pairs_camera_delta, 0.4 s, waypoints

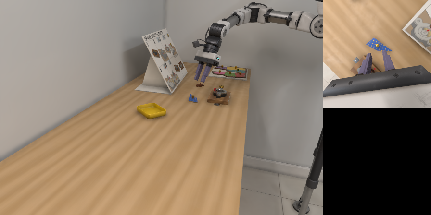R 174 -132 1164, -34 94 10, -61 -30 73, 30. Base. Camera 1217, 2 -92 -39

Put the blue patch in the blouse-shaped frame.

position x=-30 y=+74 z=+7 rotation rx=-0.1 ry=-1.1 rz=+0.0 | base forward=+0 left=+0 turn_left=+0.0
